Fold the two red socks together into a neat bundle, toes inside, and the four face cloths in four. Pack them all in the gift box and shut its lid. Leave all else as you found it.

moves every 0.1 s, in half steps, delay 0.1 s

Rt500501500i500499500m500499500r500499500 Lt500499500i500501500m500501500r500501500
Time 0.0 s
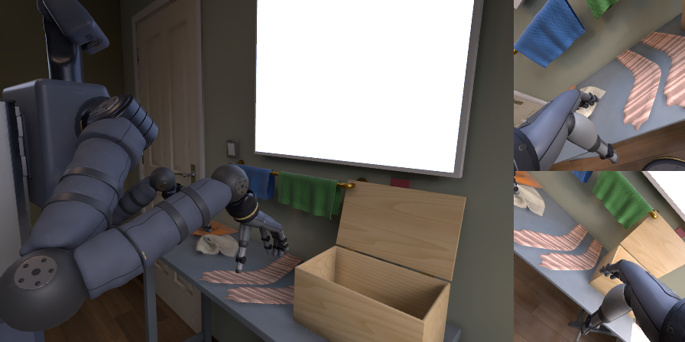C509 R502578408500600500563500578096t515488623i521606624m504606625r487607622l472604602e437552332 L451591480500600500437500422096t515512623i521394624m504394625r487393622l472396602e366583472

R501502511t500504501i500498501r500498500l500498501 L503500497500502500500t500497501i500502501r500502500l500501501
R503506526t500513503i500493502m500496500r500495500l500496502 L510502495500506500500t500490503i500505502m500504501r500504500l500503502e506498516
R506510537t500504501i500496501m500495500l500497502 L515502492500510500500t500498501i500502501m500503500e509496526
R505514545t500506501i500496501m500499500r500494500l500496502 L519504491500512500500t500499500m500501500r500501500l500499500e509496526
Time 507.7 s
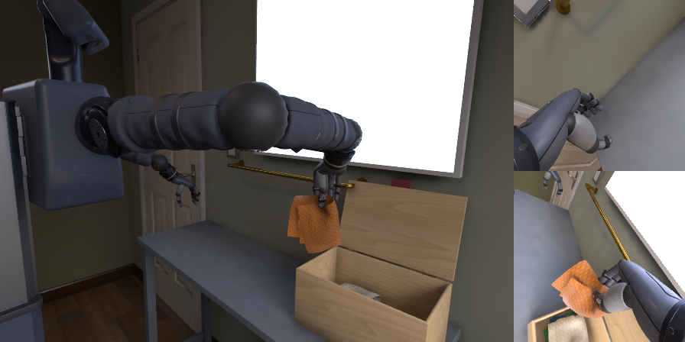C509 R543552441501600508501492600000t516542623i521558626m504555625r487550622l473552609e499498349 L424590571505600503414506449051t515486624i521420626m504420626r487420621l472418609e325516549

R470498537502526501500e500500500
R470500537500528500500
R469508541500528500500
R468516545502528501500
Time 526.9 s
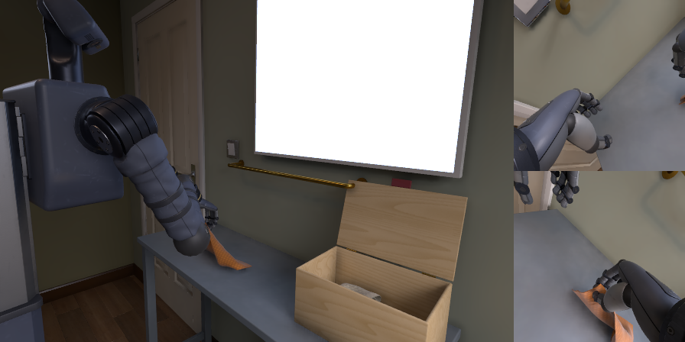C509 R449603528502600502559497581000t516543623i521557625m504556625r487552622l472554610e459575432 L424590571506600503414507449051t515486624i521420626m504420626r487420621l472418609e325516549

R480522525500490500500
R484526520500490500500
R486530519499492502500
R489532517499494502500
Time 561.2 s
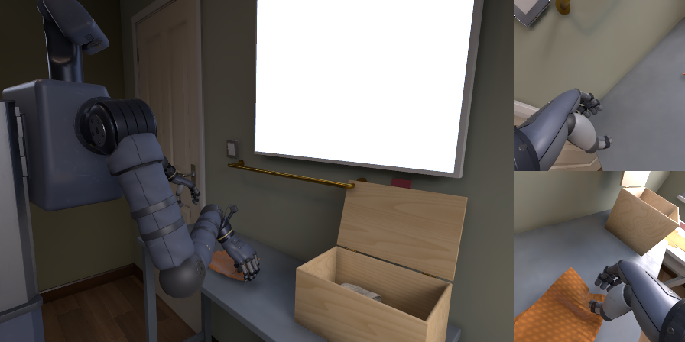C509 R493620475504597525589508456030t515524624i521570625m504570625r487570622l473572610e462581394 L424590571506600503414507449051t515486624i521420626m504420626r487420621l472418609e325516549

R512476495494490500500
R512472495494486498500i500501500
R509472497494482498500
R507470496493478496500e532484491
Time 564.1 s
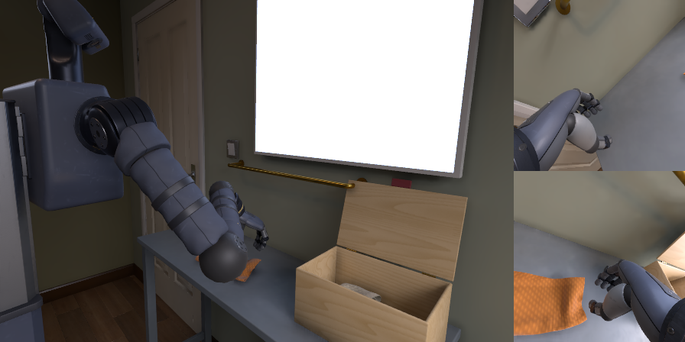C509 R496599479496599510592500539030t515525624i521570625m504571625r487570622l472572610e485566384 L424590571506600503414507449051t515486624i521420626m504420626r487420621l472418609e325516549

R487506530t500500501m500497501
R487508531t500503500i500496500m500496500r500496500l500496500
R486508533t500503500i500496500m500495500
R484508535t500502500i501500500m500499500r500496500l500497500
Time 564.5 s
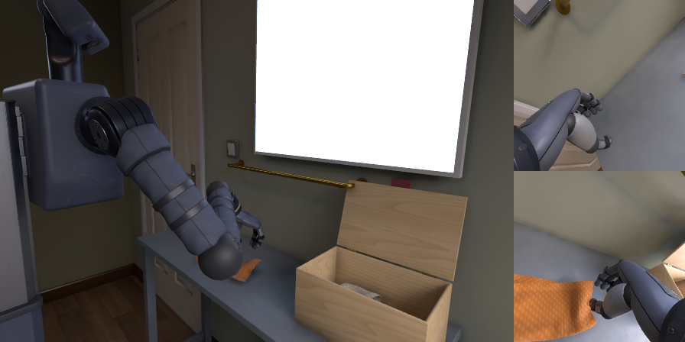C509 R493601485496600509592500538025t515528624i521567625m504568626r487566622l472568610e483569392 L424590571506600503414507449051t515486624i521420626m504420626r487420621l472418609e325516549

R483510537t500506499i500498500m500498500r500497500l500497500
R482514539t500504500i500496500m500495500r500495500l500494500
R481518542r500495500e489506538
R481520542t500502501i500495500m500495500r500495500l500494500e489506538
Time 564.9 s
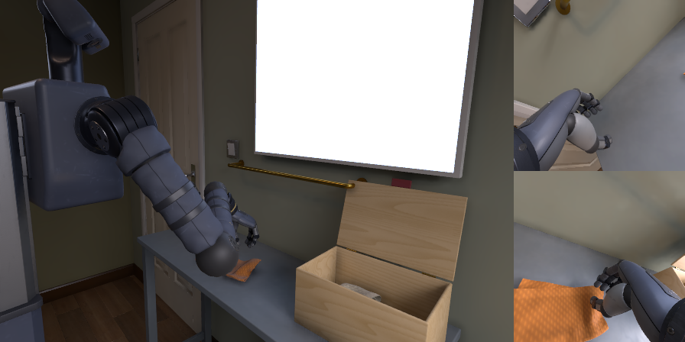C509 R489603493496600509592500538016t515533624i521564625m504565625r487562622l472563610e480571401 L424590571506600503414507449051t515486624i521420626m504420626r487420621l472418609e325516549

R482522539t500503500i500496500m500495500r500495500l500494500
R484522535t500504500i500495500m500495500r500495500l500494499
R486522527t499505500i500495500m500495500r500495500l501495499
R490524520i500495500m500495500r500496500
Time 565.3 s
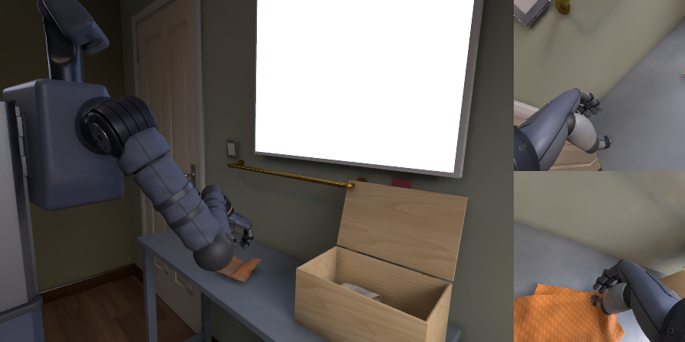C509 R485608502496600509592500538007t516536624i521558625m504558626r487555622l472556610e477573409 L424590571506600503414506449051t515486624i521420626m504420626r487420621l472418609e325516549

R491526516t500504500i500495500m500495500
R492530512t500504500m500497500
R493530508t501506498i500497499m500498499
R496526505t501511497i499494498m500497499
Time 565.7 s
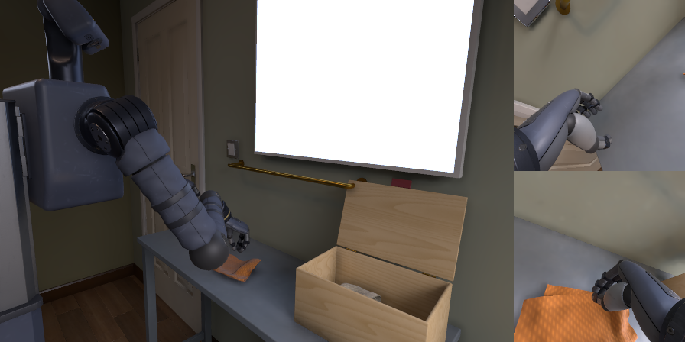C509 R483614506496600509592500538000t515540625i521553626m504552626r487551622l473553609e474574412 L424590571506600503414507449051t515486624i521420626m504420626r487420621l472418609e325516549

R502520499t502515494i499492497m500496498
R506516493t501506498i500496498m500498499
R512512487t501502499i500497499m500499500
R515510484
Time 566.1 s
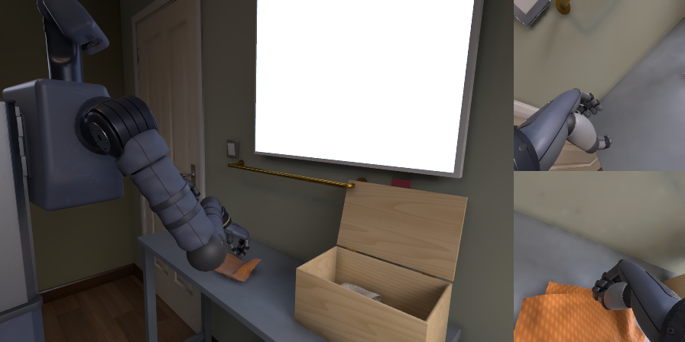C509 R483619506496600509592500538000t515544624i521553626m504551625r487551622l473553609e473575411 L424590571506600503414507449051t515486624i521420626m504420626r487420621l472418609e325516549

R515506484
R513502485e513494483
R513500485
R515498486
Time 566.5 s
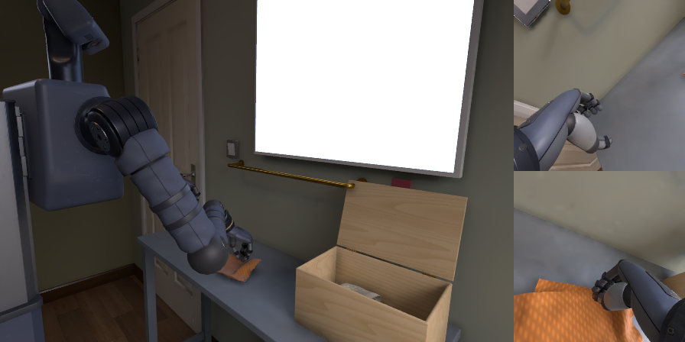C509 R486620503496599509592500538000t515542624i521553626m504551625r487551622l473553609e474574408 L424590571506600503414507449051t515486624i521420626m504420626r487420621l472418609e325516549

R512500487
R512502487r500498500l500499500
R512500487t501508497i500494498m500499499r500496500l500496500
R512500487t502514495i499492497m500497498
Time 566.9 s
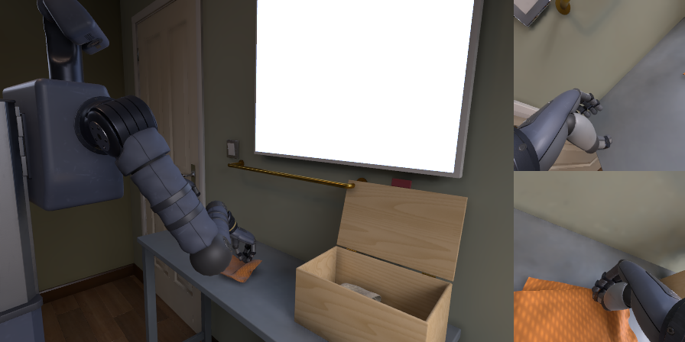C509 R489620500496600509592500538000t515542624i521553626m504551625r487551622l473553609e476574405 L424590571506600503414506449051t515486624i521420626m504420626r487420621l472418609e325516549

R514500487i499492497
R514500487
R512500489
R510500488
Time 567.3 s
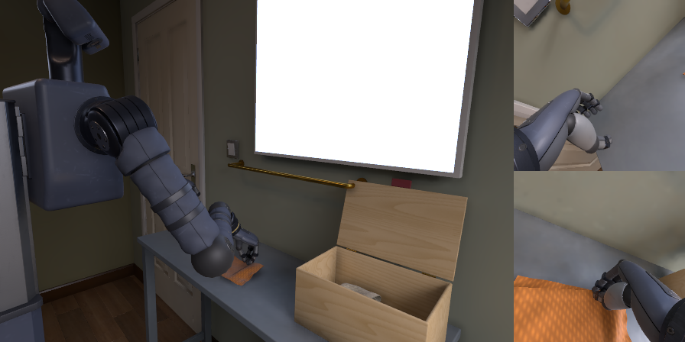C509 R492620497496599509592500538000t514545623i521552626m504550625r487547622l473549609e478573402 L424590571506600503414506449051t515486624i521420626m504420626r487420621l472418609e325516549

R510500488
R509500490
R509500492
R509500492
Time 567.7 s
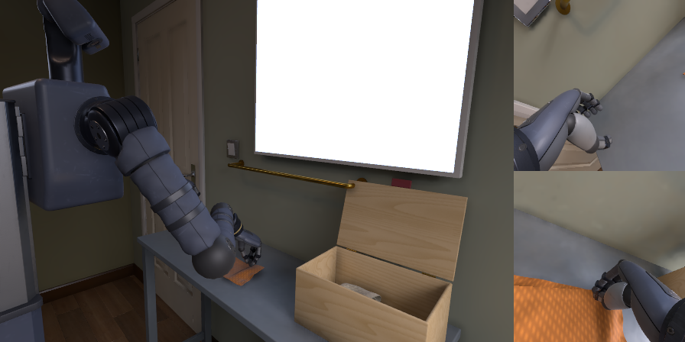C509 R494620495496599509592500538000t514545623i521552626m504550625r487547622l473549609e479572399 L424590571506600503414507449051t515486624i521420626m504420626r487420621l472418609e325516549

hold
hold
hold
R502500499
R506500495
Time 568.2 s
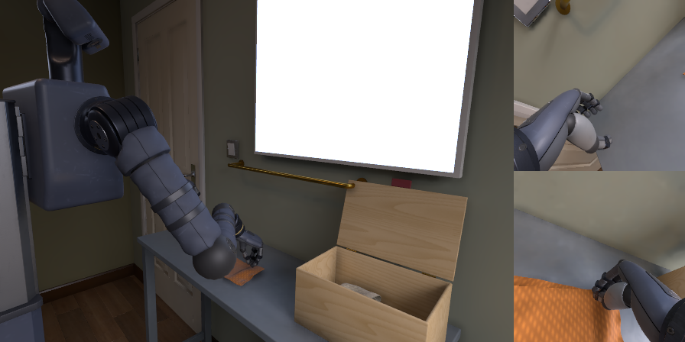C509 R496620494496599509592500538000t514545623i521552626m504550625r487547622l473549609e479572398 L424590571506600503414507449051t515486624i521420626m504420626r487420621l472418609e325516549

R509502492
R509502492
R509502492
R511500491
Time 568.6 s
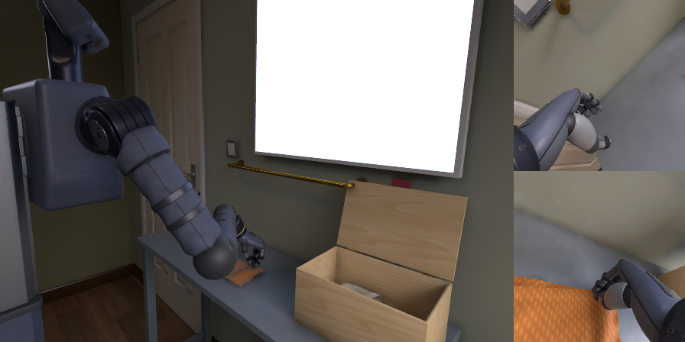C509 R497621492496599509592500538000t514545623i521552626m504550625r487547622l473549609e480572397 L424590571506600503414507449051t515486624i521420626m504420626r487420621l472418609e325516549

R511500491502498501500
R511502491
R511502491
R511500491e511492493
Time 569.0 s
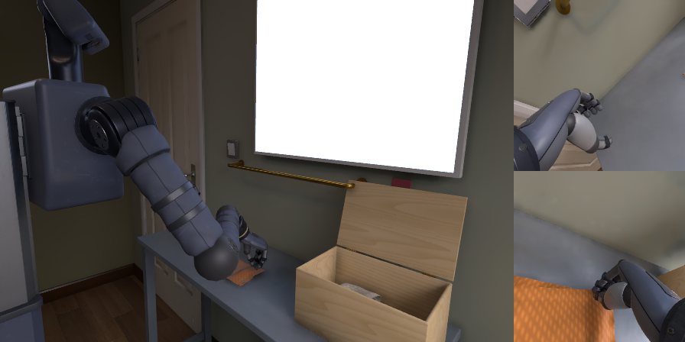C509 R499621491496599510592500539000t514545623i521552626m504550625r487547622l473549609e481571394 L424590571506600503414507449051t515486624i521420626m504420626r487420621l472418609e325516549

R509500492
R506500495
hold
R501500498
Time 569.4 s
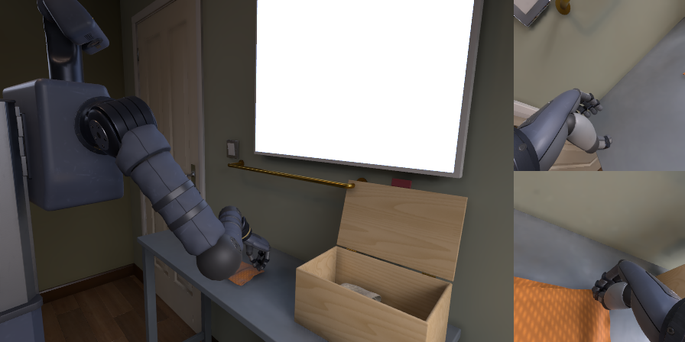C509 R501621489496599510592500539000t514545623i521552626m504550625r487547622l473549609e482570393 L424590571506600503414506449051t515486624i521420626m504420626r487420621l472418609e325516549

hold
hold
R503490497
R506482493500502500500
R506476493
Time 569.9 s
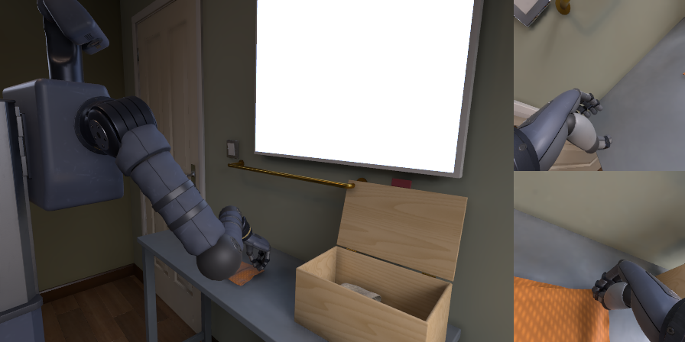C509 R502620489496599510592500539000t514545623i521552626m504550625r487547622l473549609e483569392 L424590571506600503414506449051t515486624i521420626m504420626r487420621l472418609e325516549

R506474495498500501500
R503474497
R498474499
R491472502500498500500t502508497i499493497m501498499r500504500l500504500
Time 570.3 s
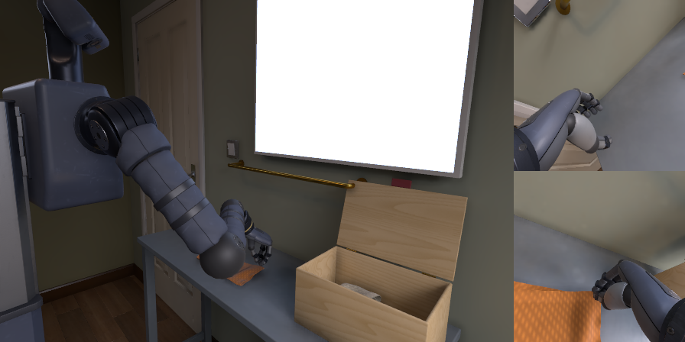C509 R503615487495599509592501539000t514545623i521552626m504550625r487547622l473549609e484568392 L424590571506600503414507449051t515486624i521420626m504420626r487420621l472418609e325516549

R482468505498496499500t501501499i500497499m501500500
R475468507498492499500r500503500
R466470509498490499500i500498499
R460472509498490499500t500502499
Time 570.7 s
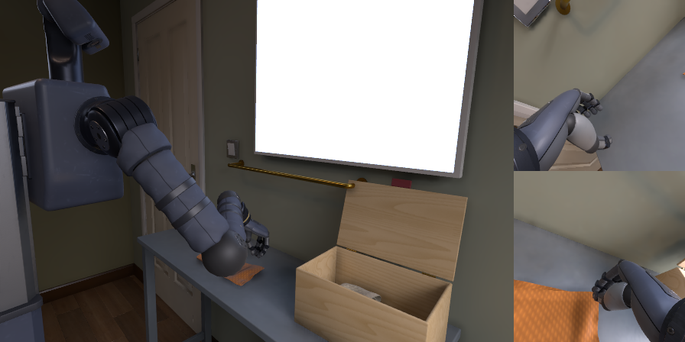C509 R499608488496600508591501542000t515543623i521553626m505551625r487551622l473553609e485567393 L424590571506600503414506449051t515486624i521420626m504420626r487420621l472418609e325516549

R457474512498488499500
R457482512499488498500e501500517
R458488508497490497500
R460492509496490499500
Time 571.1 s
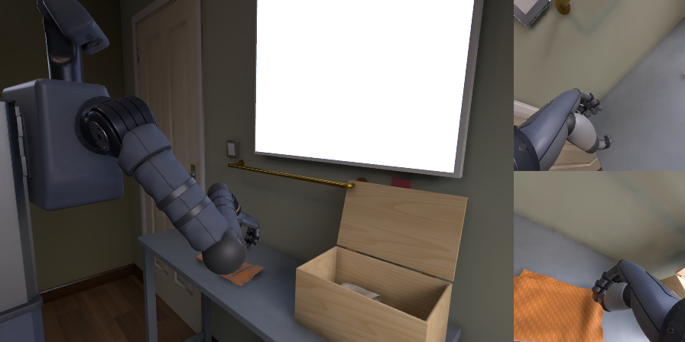C509 R489603491497600506587500550000t515543623i521553625m505551625r487551622l473553609e485568397 L424590571506600503414506449051t515486624i521420626m504420626r487420621l472418609e325516549

R460494509498490499500
R460496507498492499500
R458498507498492499500
R458498508498490499500
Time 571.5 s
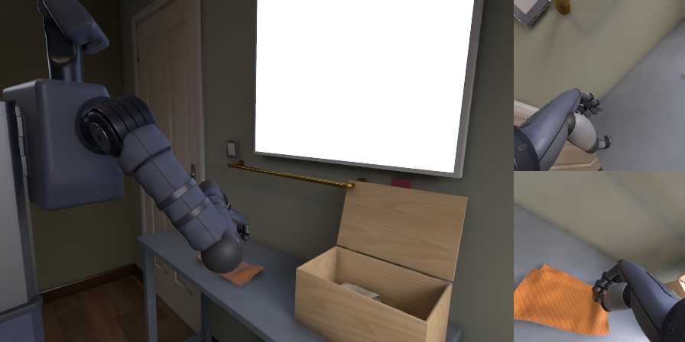C509 R481602492497600504583500555000t515543623i521553625m505551625r487551622l473553609e483569399 L424590571506600503414506449051t515486624i521420626m504420626r487420621l472418609e325516549

R460498507496490499500
R460498507496492499500
R462498508499492498500
R463500506499492498500
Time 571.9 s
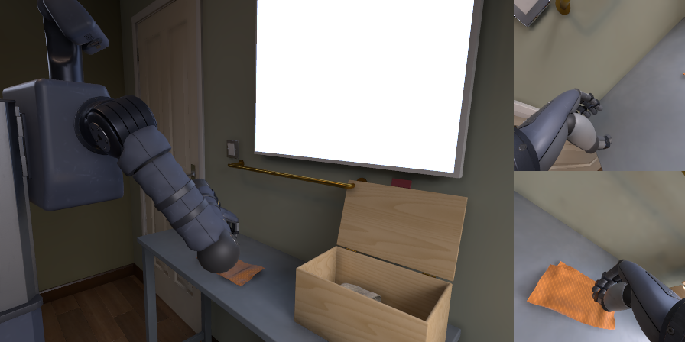C509 R472601494498600502579501561000t515543623i521553625m505551625r487551622l473553609e480571403 L424590571506600503414507449051t515486624i521420626m504420626r487420621l472418609e325516549

R465500504498492499500
R467498505498494499500e495502517
R469498506498494499500t501503500i500497500
R474500505498494499500
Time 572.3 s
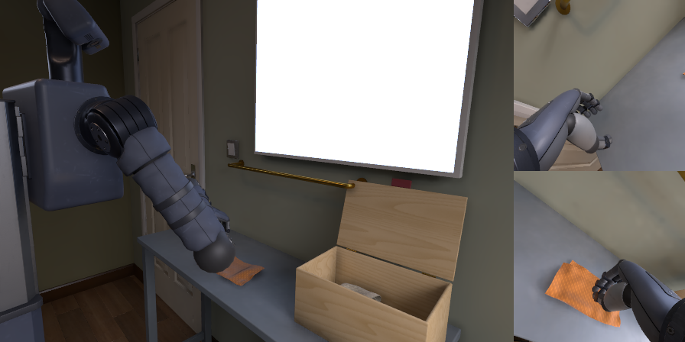C509 R464601495499600501576500565000t515543623i521553625m505551625r487551622l473553609e478572407 L424590571506600503414507449051t515486624i521420626m504420626r487420621l472418609e325516549

R478500504t501504500i500496499
R487500500500498500500
hold
hold
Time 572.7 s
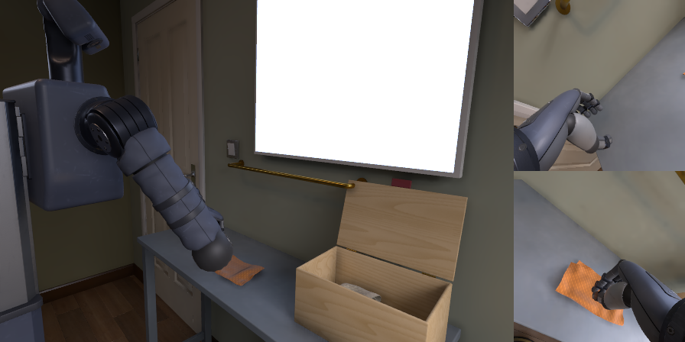C509 R460601496499600500574501567000t515543624i522552626m505551625r487551622l473553609e476573409 L424590571506600503414507449051t515486624i521420626m504420626r487420621l472418609e325516549

hold
Ri499497499
hold
Rt500503499
Ri500497499
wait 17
Rt500502499
hold
hold
R498500506499500498500t500503499
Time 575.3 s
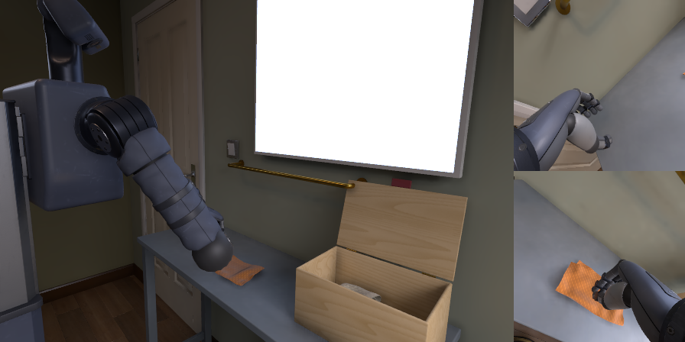C509 R460601496499600500574501568000t515543624i522553626m505551625r487551622l473553609e477573408 L424590571506600503414507449051t515486624i521420626m504420626r487420621l472418609e325516549

R498504514497498497500
R498508522495496496500
R496510526493496496500
R496510528491496495500
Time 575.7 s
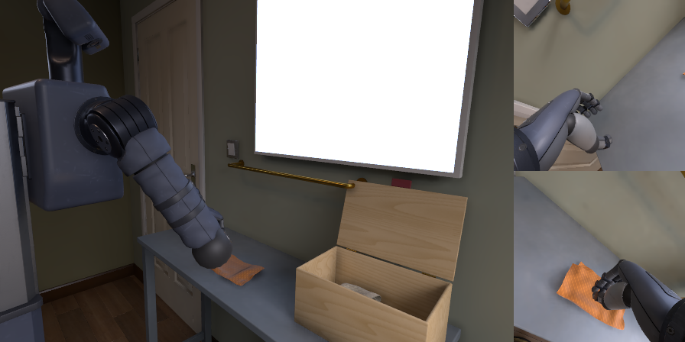C509 R459602499502600497573501569000t515543624i522553626m505551625r487551622l473553609e476573412 L424590571506600503414507449051t515486624i521420626m504420626r487420621l472418609e325516549

R497512530491496495500
R499516531491494495500
R499518533489494495500
R499520533487494494500
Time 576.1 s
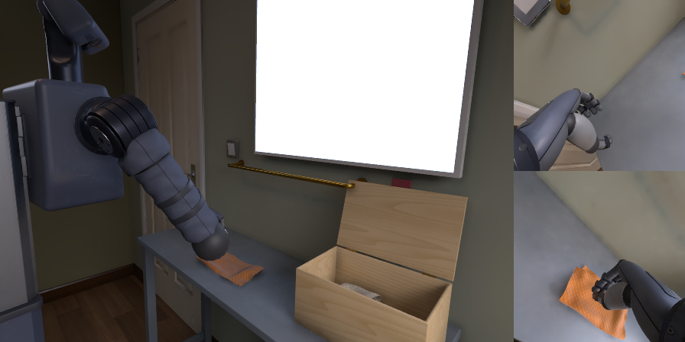C509 R459606507506599488570504572000t515543624i522553626m505551625r487551622l473553609e473572423 L424590571506600503414507449051t515486624i521420626m504420626r487420621l472418609e325516549

R501520534490494493500
R502522534490494493500
R503522532487494494500
R504524530485492494500
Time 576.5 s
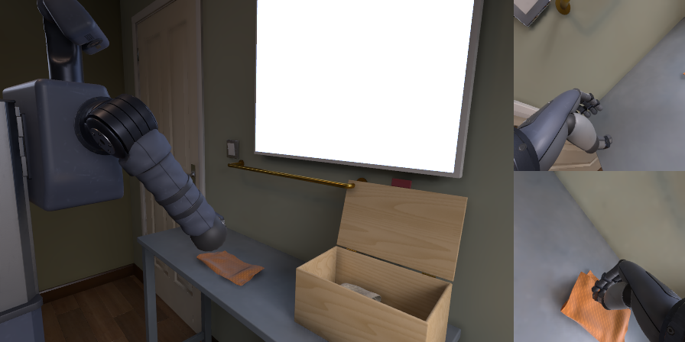C509 R460610513512597480567507574000t515543624i522553626m505551625r487551622l473553609e471570429 L424590571506600503414507449051t515486624i521420626m504420626r487420621l472418609e325516549

R504526530483492493500
R504528528485494494500
R504528522489494495500
R504526514
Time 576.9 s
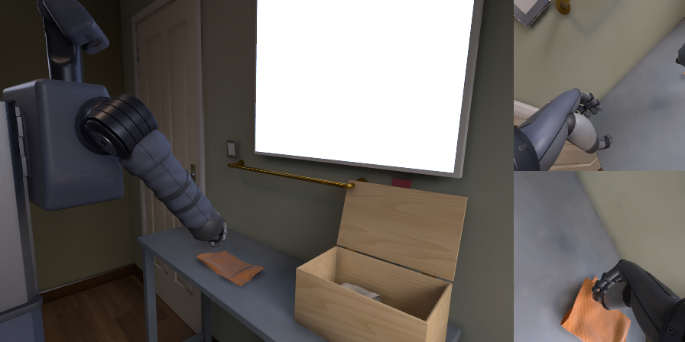C509 R461616519518593469564513576000t515543624i522553626m505551625r487551622l473553609e467568439 L424590571506600503414506449051t515486624i521420626m504420626r487420621l472418609e325516549

R504524507
R503524503500500500500
R500522500e499498504
R500514500
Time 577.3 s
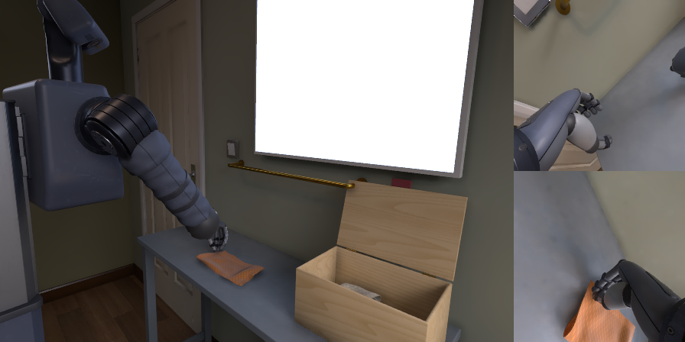C509 R461622521519593468563514577000t515543624i522553626m505551625r487551622l473553609e465567441 L424590571506600503414507449051t515486624i521420626m504420626r487420621l472418609e325516549

Rr500496500l500498500
R500500500t501509497i499494498m500497499l500496500
Rt502514494i499491496m500496498
hold
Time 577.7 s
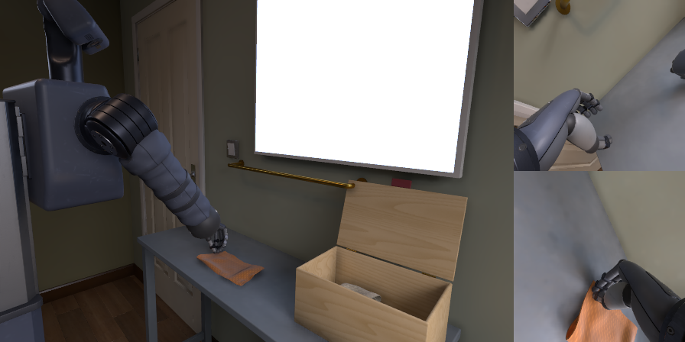C509 R461623521519593468563514577000t515544624i521552626m504550625r487547622l472550609e465567441 L424590571506600503414507449051t515486624i521420626m504420626r487420621l472418609e325516549

Rt502513495
R500502500
R501504498
hold
R502502499
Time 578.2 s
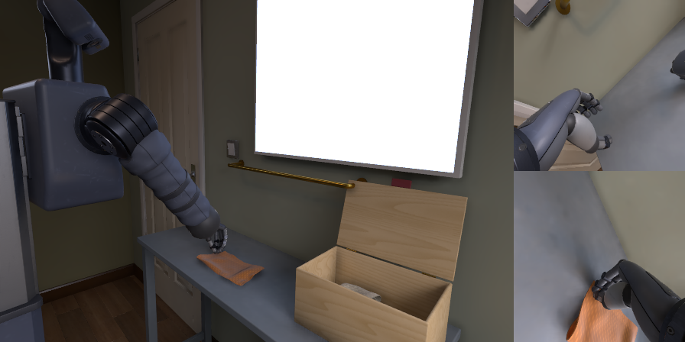C509 R461623521519593468563514577000t515545623i522552626m504550625r487547622l473549609e465567441 L424590571506600503414506449051t515486624i521420626m504420626r487420621l472418609e325516549

R506504502
R507502504
R509502505
R509502505
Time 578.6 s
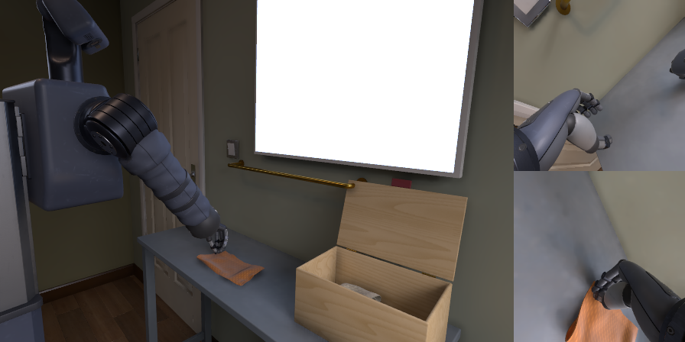C509 R462623521519593468563514577000t514545623i522552625m504550625r487547622l473549609e465567441 L424590571506600503414507449051t515486624i521420626m504420626r487420621l472418609e325516549

R509502505
R509504505
R509504505
R510502503
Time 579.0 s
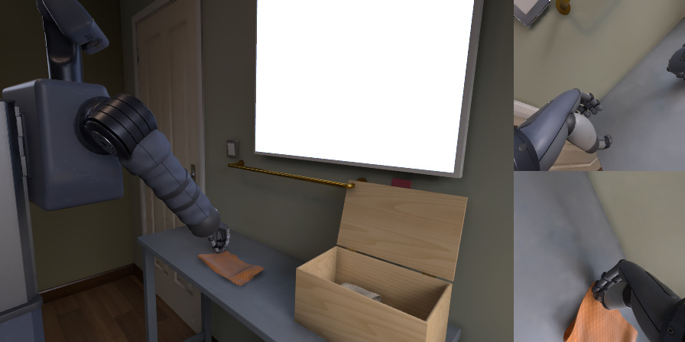C509 R464624522518593468563514577000t514545623i522551625m504550625r487547622l473549609e465566442 L424590571506600503414507449051t515486624i521420626m504420626r487420621l472418609e325516549

R509502505
R509504505
R507504504
R510504503
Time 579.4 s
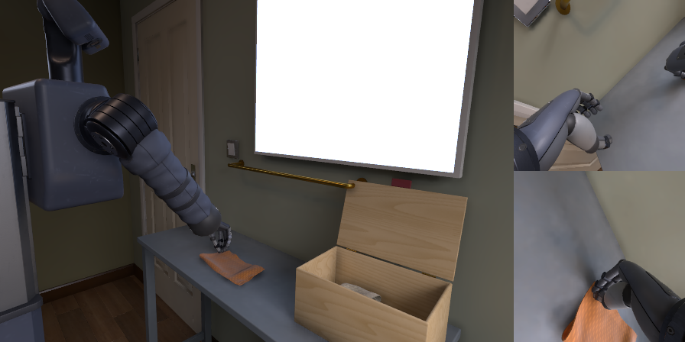C509 R465624523518593468563514577000t514545624i522551625m504550625r487547622l473549609e465566443 L424590571506600503414507449051t515486624i521420626m504420626r487420621l472418609e325516549

R510502503
R508502502
hold
hold
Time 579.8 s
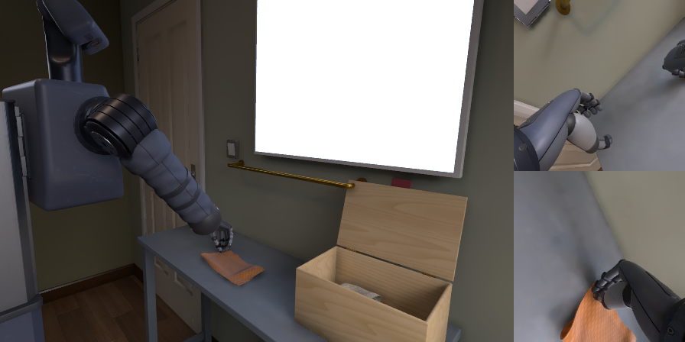C509 R467624524519593468563514577000t514545623i522551625m504550625r487547622l473549609e466565443 L424590571506600503414507449051t515486624i521420626m504420626r487420621l472418609e325516549

R500500500
R502496501501500502500
R502490499501502502500
R501486498503502503500
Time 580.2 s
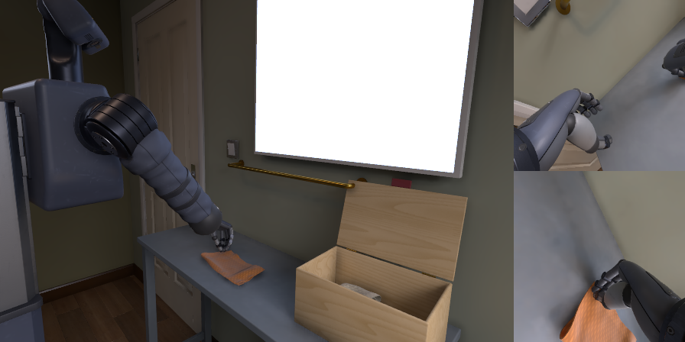C509 R467623524517593469563514577000t514545623i522552625m504550625r487547622l473549609e466565443 L424590571506600503414507449051t515486624i521420626m504420626r487420621l472418609e325516549

R499482498503502505500
R499482496502502507500
R499482496504504507500
R499484496504504507500t502508497i499493498m500498499r500504500l500504500
